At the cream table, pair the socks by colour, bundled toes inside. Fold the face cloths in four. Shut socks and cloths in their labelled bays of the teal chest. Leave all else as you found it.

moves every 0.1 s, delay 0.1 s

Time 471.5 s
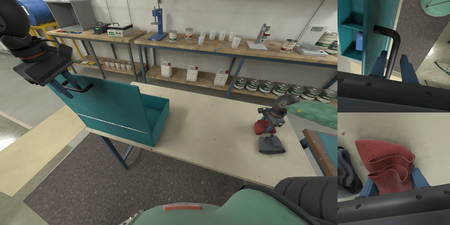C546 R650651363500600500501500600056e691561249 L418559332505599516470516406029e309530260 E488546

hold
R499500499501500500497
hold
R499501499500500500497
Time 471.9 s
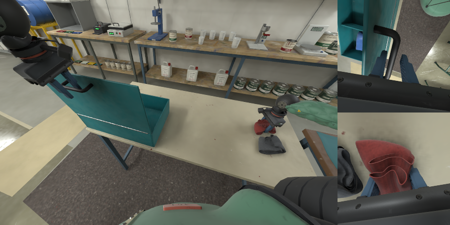C546 R650651363500600500501500600051e691561249 L418559332505599516470516406029e309530260 E488546

hold
hold
R500500499
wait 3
R499500499500500500497
hold
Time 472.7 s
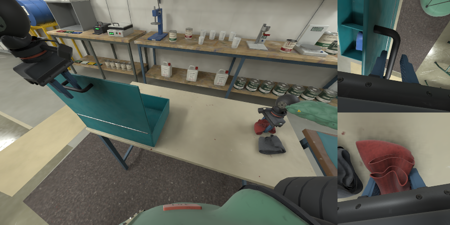C546 R650651363500600500501500600048e691561249 L418559332505599516470516406029e310530260 E488546

hold
R500501499500500500497
hold
R500500499500500500497
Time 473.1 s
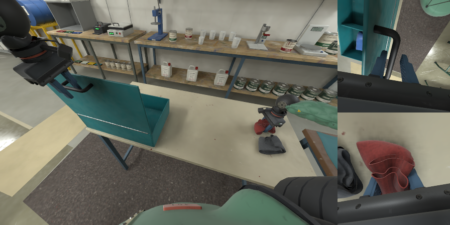C546 R650651363500600500501500600044e691561249 L418559332505599516470516406029e310530260 E488546

hold
R499501499500500499497
hold
R499501499500500500497
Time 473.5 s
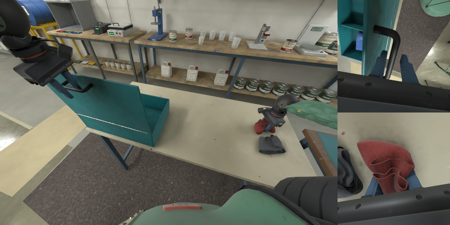C546 R649651363500600500501500600039e691561249 L418559332505599516470516406029e309530260 E488546

hold
R500500499
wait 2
R500499499
R500497499
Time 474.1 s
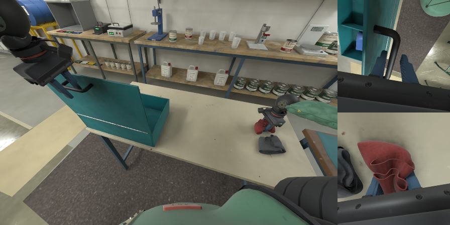C546 R650651363500600500501500600037e691561249 L418559332505599516470516406029e310530260 E488546

R500494499
R500490498
R500486498
R499482499e500503495
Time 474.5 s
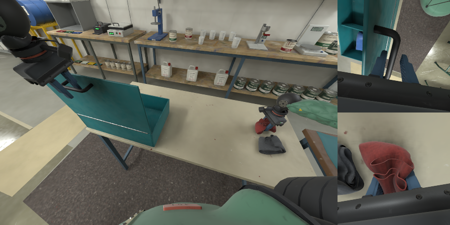C546 R650649363500600500501500600037e691561248 L418559332505599516470516406029e309530260 E488546

R496478500e500504496
R494474500500501500500e500502498
R491471501e500500502
R488469502500502500500e500500504
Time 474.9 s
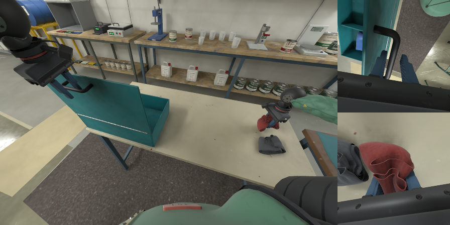C546 R649640363500600500501500600037e691563246 L418559332505599516470516406029e309530260 E488546

R485469503500502500500e500500507
R483471503500502500500
R478472503500502500500
R473474503500502500500
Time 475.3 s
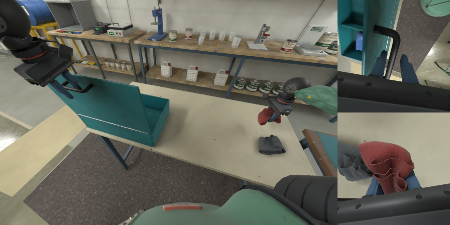C546 R643627364500600500504500600037e691563248 L418559332505599516470516406029e309530260 E488546

R467475504500502500500
R462476504500503500500
R459478504500503500500e498492529
R456481504500502500500e497491533
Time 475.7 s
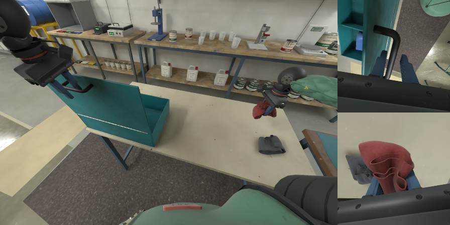C546 R630616366500600501508499600037e691559256 L418559332505599516470516406029e309530260 E488546

R457486504500502500500e496488534
R456489505500503500500e495485537
R456492505e493485538
R454493505500502501500
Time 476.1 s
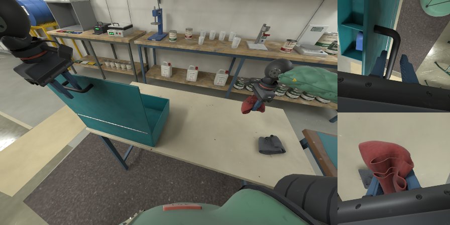C546 R612610368501600500511499599037e690555270 L418559332505599516470516406029e310530260 E488546

R454493505500503501500
R451494504500503500500
R450495505500502500500
R450495505500502500500
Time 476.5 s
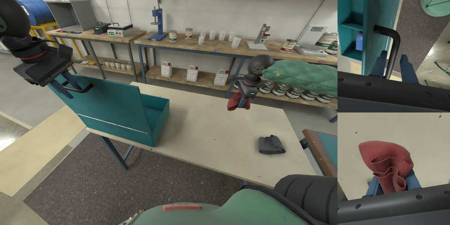C546 R592607371501600500515500599037e686548287 L418559332505599516470516406029e310530260 E488546

R449495505500502501500e479479548
R448496505500503501500e474476550
R447497505
R449498504500502500500
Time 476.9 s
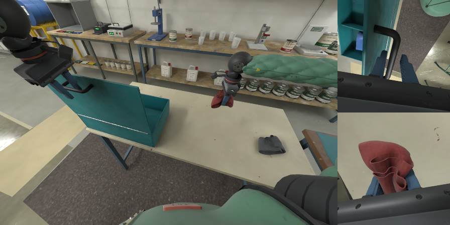C546 R570605374500600500518500598037e677539308 L418559332505599516470516406029e310530260 E488546

R449498504500503500500
R450498504
R449499503501502501500e463486544
R450500502501502501500e462485541
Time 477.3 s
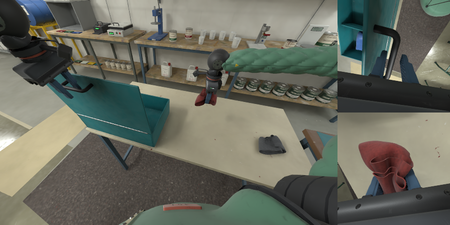C546 R549604376501600500522500598037e663533327 L418559332505599516470516406029e310530260 E488546

R449500501500502501500e458487541
R449501500500502500500e456490540
R450501500500502500500e456491537
R449501499e455492535
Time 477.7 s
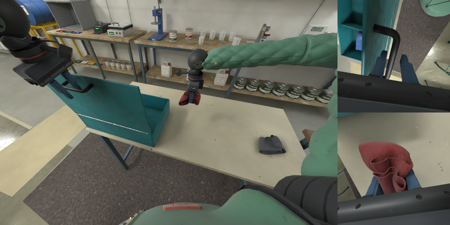C546 R527604377501600500525500597037e647527345 L418559332505599516470516406029e310530260 E488546

R448501498500502501500e453493533
R450501499e453494530
R450501500501502501500e452495528
R452501502501502500500
